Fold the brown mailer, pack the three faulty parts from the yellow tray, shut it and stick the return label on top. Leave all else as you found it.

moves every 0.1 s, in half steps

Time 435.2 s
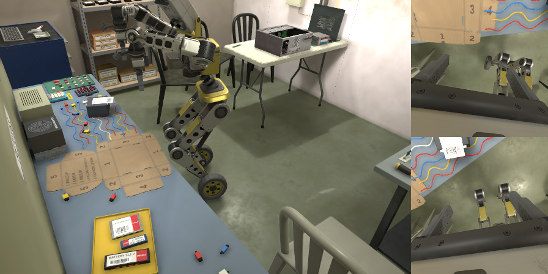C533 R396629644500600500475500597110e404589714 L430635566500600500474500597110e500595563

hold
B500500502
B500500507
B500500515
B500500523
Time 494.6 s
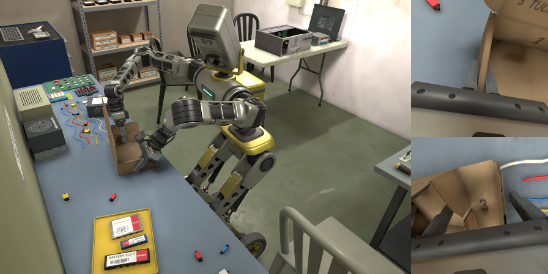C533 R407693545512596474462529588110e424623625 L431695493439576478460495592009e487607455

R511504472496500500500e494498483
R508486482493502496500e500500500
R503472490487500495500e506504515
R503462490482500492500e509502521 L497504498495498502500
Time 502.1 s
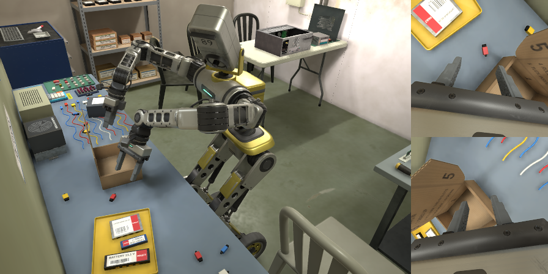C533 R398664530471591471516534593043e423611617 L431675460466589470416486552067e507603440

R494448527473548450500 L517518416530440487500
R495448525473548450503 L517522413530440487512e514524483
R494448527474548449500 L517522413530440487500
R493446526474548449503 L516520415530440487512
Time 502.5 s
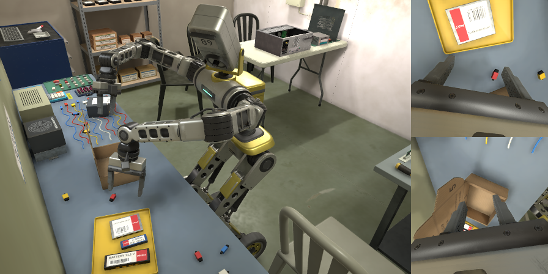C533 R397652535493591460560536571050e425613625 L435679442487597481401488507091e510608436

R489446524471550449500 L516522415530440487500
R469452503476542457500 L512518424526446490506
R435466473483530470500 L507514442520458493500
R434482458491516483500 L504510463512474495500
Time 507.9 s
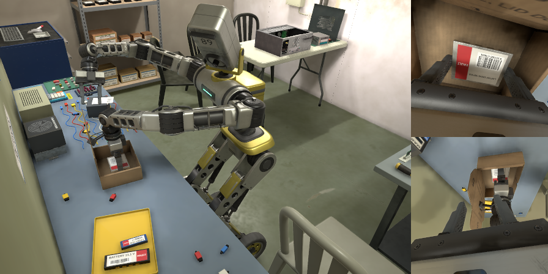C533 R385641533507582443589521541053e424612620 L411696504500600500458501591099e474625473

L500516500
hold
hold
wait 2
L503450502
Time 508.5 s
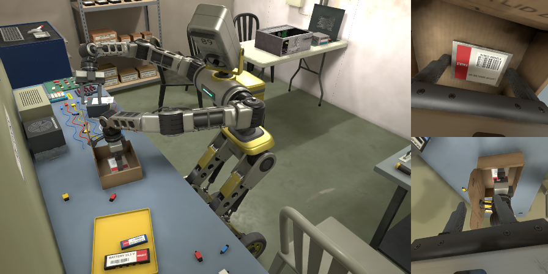C533 R385641533507582443589521541053e424612620 L411697504501600500458501591110e474626473

L508402498500500500497
L519392478499500502500
L530420455499500502490
L540454424499500502500e547460428
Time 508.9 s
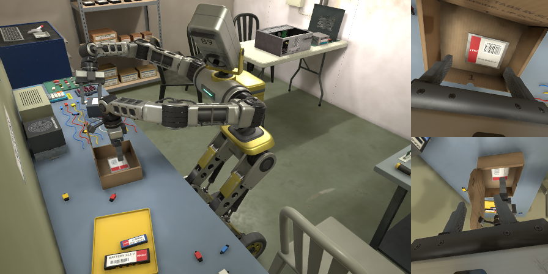C533 R385641533507582443589521541053e424612620 L415678500499600499458501591099e478615466

L549480404501502503493e560472414
L553494392501502503500
L554496391498502503492
L553498390
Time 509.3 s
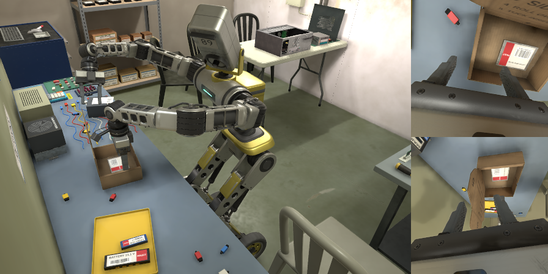C533 R385641533507582443589521541053e424613620 L426675478496600499459500591084e493611448

L550500390498500503490
L543506387497502505500
L537510385497502505490e568508453
L531514382498502503500e560510463
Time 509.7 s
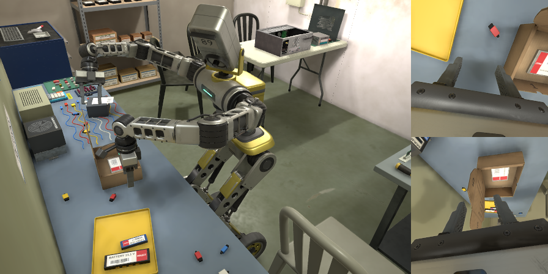C533 R385641533507582443589521541053e424613620 L436676454493600497460500592064e508612435

L529516383497502505490
L529518383
L529516383495500504490
L529516383497502505500
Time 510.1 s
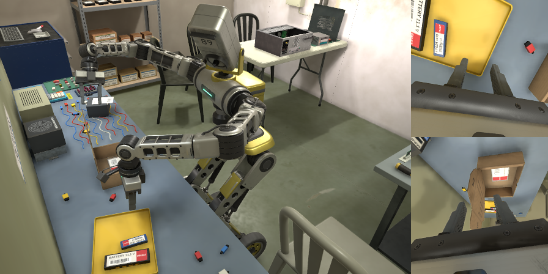C533 R385641533507582443589521541053e424613620 L442680429489599496461500592044e519616429

L527516387497502505494
L522514407497500505500
L517510434
L508504465
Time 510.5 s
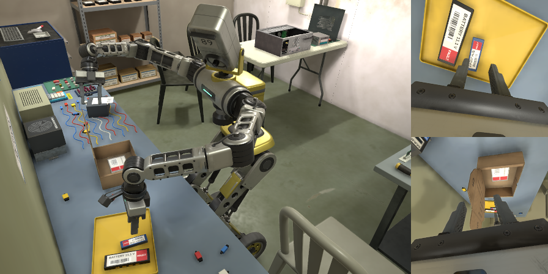C533 R385641533507582443589521541053e424613620 L447683409486599494462500592038e525620427

hold
hold
hold
hold
L500500500
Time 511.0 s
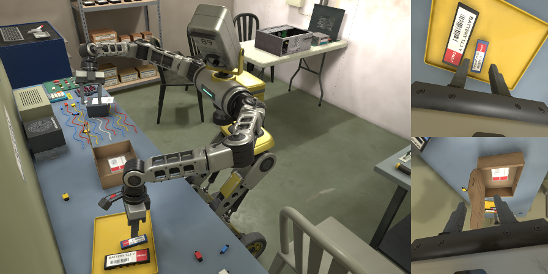C533 R385641533507582443589521541053e424613620 L447683408486599494462500592038e525621427

L500522500501502498503e492498502
L500560500502502492500e476514505
L500574500503502490500
L500558500
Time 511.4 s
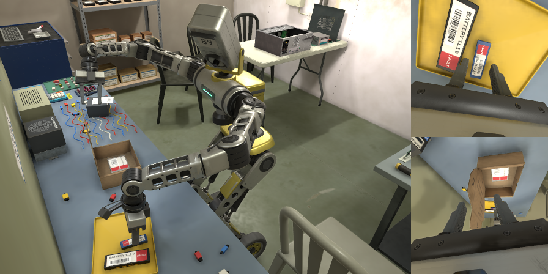C533 R385641533507582443589521541053e424612620 L447693408490599496463500593041e521623428

L500530500
hold
hold
L502500501
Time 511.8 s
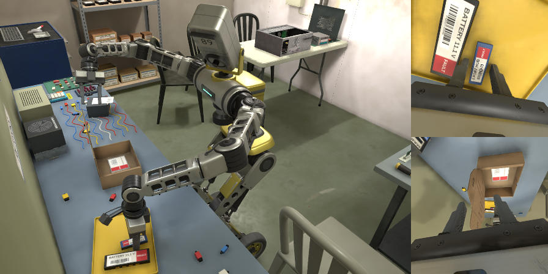C533 R385641533507582443589521541053e424613620 L447697408491599496463500593041e520625428

L502500501500500500478
hold
hold
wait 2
L501500498500500500492
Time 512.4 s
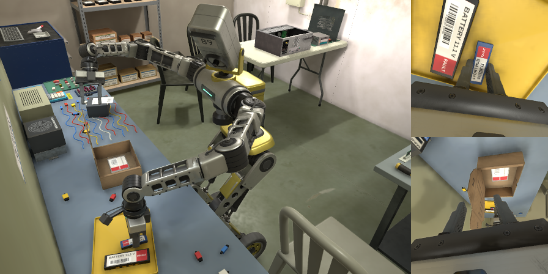C533 R385641533507582443589521541053e424613620 L447697408491599496463500593025e520625428

hold
L500500500
hold
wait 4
L499484502
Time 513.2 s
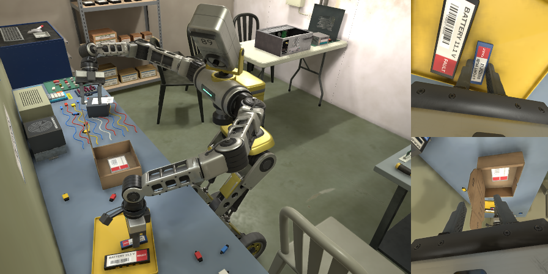C533 R385641533507582443589521541053e424613620 L447697408491599496463500593025e520625428

L498462503
L498430512
L496412532
L491428566500498500500
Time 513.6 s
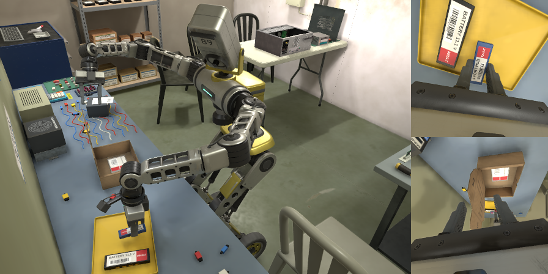C533 R385641533507582443589521541053e424613620 L447684411490599496463500593025e522620428

L485458597
L480478613e482474511
L478482616500498500500e476474514
L480484617e470476517
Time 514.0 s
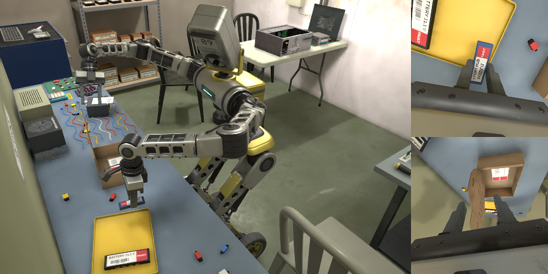C533 R385641533507582443589521541053e424613620 L443677434491599495462501592025e520614430

L481486616503498499500
L475488614503498499500
L467492612
L455500610500498500500
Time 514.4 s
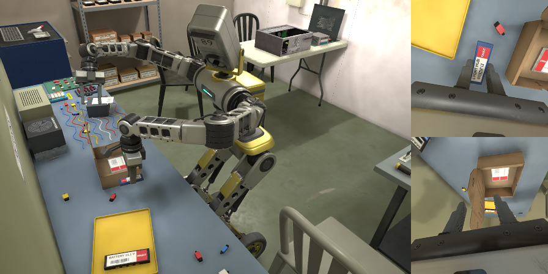C533 R385641533507582443589521541053e424613620 L437674458491599496460500592025e509611435

L444508604e421494555
L435512599502498501500e421496563
L437512593502496501500e426504566
L448512576
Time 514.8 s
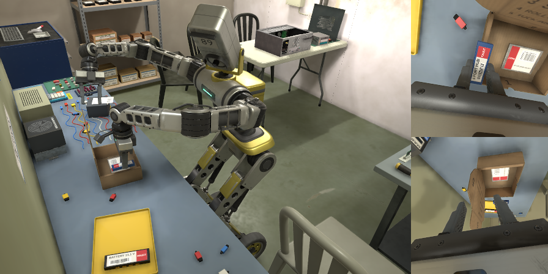C533 R385641533507582443589521541053e424613620 L425676479492600496458500591025e492610448

L463508555
L480504528499500502500
hold
hold
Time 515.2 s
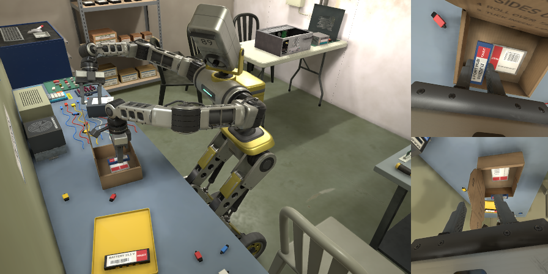C533 R385641533507582443589521541053e424613620 L419677487491599495458500591025e486612455

hold
hold
hold
L500532500
L500564500
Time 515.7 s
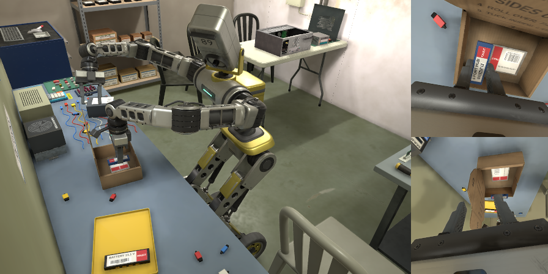C533 R385641533507582443589521541053e424613620 L419679487491599495458500591025e486613454

L500582500
L500576500
L500558500
L500536500500500500513
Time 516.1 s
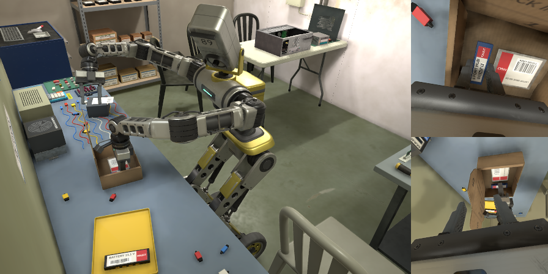C533 R385641533507582443589521541053e424613620 L419695487491599495458500591025e484621455

L500516500
hold
hold
hold
hold
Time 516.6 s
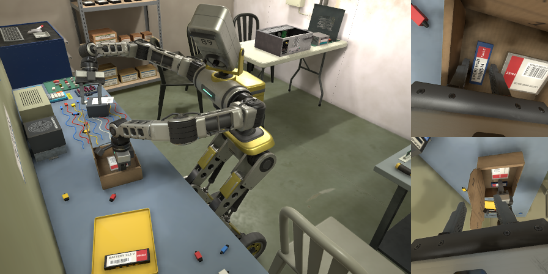C533 R385641533507582443589521541053e424613620 L419697487491599495458500591038e484622455

L503450502
L507402499500498500500
L513392489502484501500e526438487
L520420477503466502503
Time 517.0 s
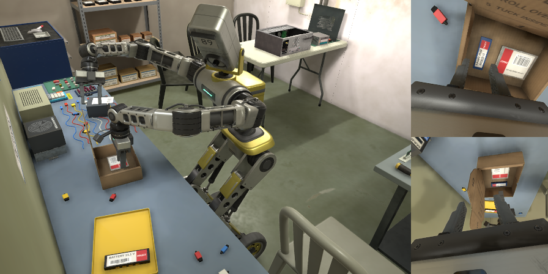C533 R385641533507582443589521541053e424613620 L421679485491599495451499587040e487613453

L524456461506448501500
L528482449506434501500
L530496443506430501500
L529496445508430502500
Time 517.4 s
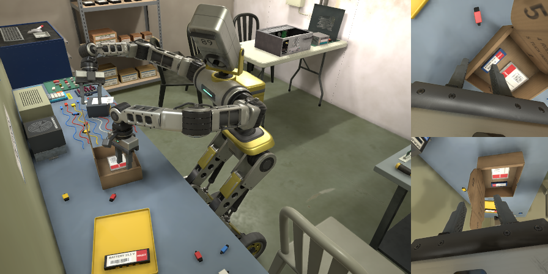C533 R385641533507582443589521541053e424613620 L428675475491600496417495555041e495609446

L527496444508430502500
L526498441505428503503e538490473
L525502434506428501500e540492474
L522504423508430502504e541500472
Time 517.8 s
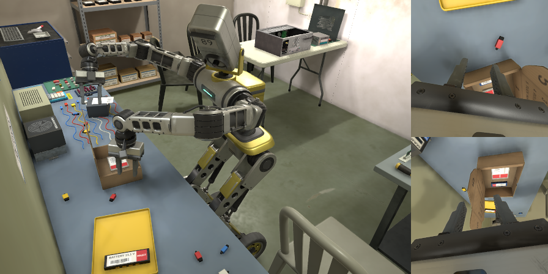C533 R385641533507582443589521541053e424613620 L433675461492600497400492505047e503608440

L518506414508430502500e538506473
L516510410505430503500
L517512409506430501500
L517512409506430501500
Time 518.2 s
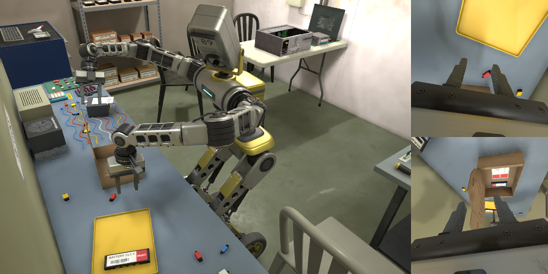C533 R385641533507582443589521541053e424613620 L437677442492600497412491454046e511610435

L518510407506430501500
L515510408505430503504
L515510408507430504500
L515512408507430504500
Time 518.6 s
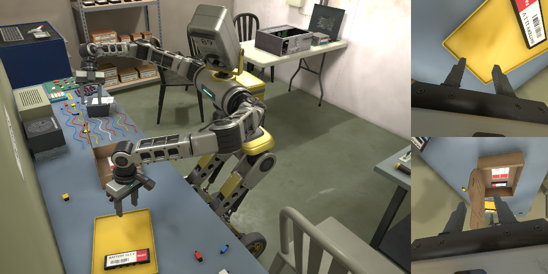C533 R385641533507582443589521541053e424613620 L440679422491600498447493415050e516613432

L516512406505430503500e505508496
L515510408506430501500
L515508408506430501500
L516512410505434503503
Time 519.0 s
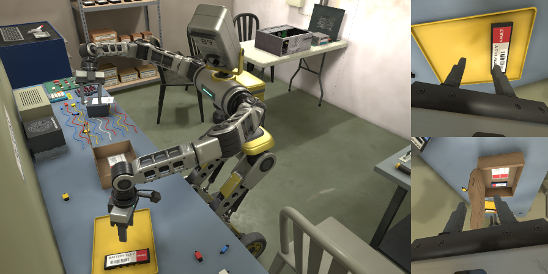C533 R385641533507582443589521541053e424613620 L444682402491600498497498400050e515616431

L513508427503446502500
L508506449502460501500
L503502474502478501500
hold
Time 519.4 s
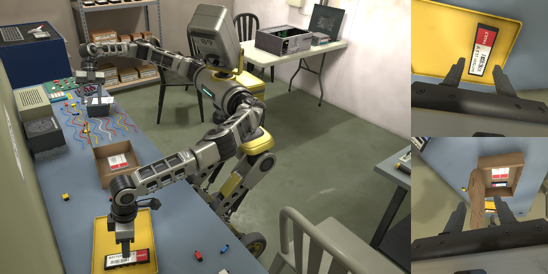C533 R385641533507582443589521541053e424613620 L446683393490599498522500402053e512620432

L501500498
hold
L500500500
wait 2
L499540497
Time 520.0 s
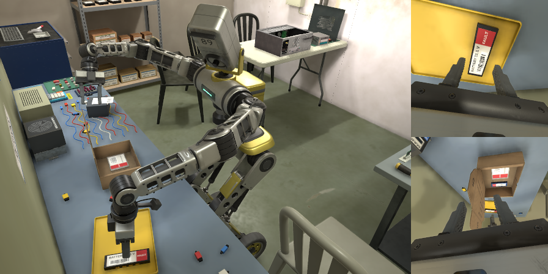C533 R385641533507582443589521541053e424613620 L446683393490599498521500402053e512620432

L498576495
L499574497
L500542500
L500518500
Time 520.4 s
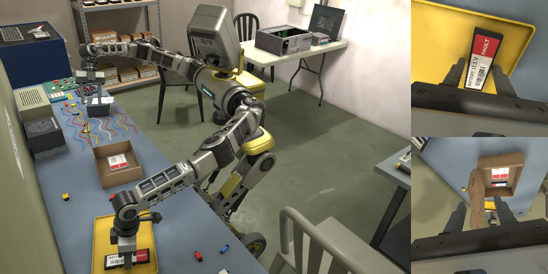C533 R385641533507582443589521541053e424613620 L446696393490599498521500402053e510626432

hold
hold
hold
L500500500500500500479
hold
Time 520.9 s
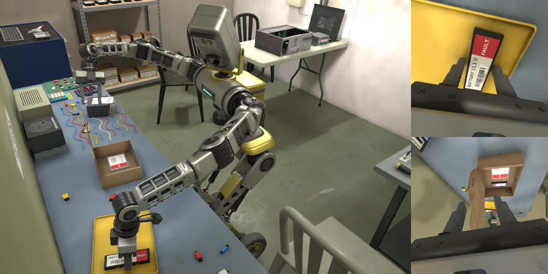C533 R385641533507582443589521541053e424613620 L445697392490599498521500402043e510627432

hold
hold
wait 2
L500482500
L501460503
